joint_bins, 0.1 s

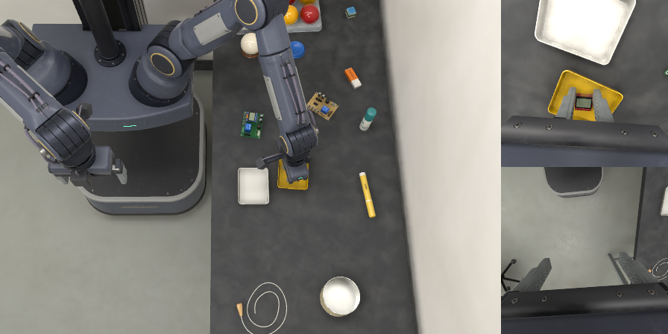R joints -39 39 8 59 -19 97 46, 442 57 1076, 0 0 -100, 0 100 0, 110. L joints 59 20 18 104 -29 47 81, 329 494 796, 0 -1 -100, -97 -26 0, 27. Torso joints 418. Camera 833 345 2182, -35 3 -94, 1 100 3

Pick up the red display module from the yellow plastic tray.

128 128 128 128 128 128 128 255 128 123 129 127 132 134 126 27 128
